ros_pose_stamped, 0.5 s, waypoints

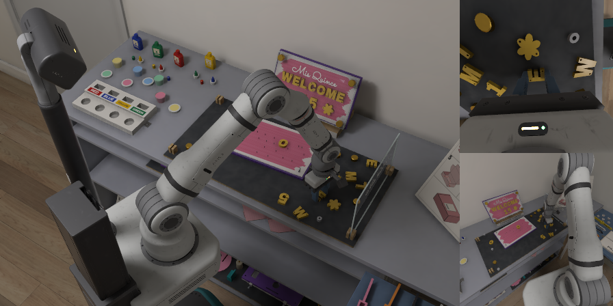R 568 -102 22, 0 0 -100, -100 0 0, 33. Base. Camera -318 -828 1487, 40 54 -74, 77 -63 -5
pose: {position: {x: 0.5677, y: -0.1022, z: 0.0221}, orientation: {x: -0.708, y: 0.707, z: 0.000, w: 0.000}}
gripper: {position: 0.0326}
base: {forward: 0.0000, left: 0.0000, turn_left: 0.000}

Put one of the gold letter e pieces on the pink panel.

pose: {position: {x: 0.5775, y: -0.0819, z: 0.0598}, orientation: {x: -0.704, y: 0.710, z: 0.000, w: 0.000}}
gripper: {position: 0.0236}
base: {forward: 0.0007, left: 0.0000, turn_left: 0.000}
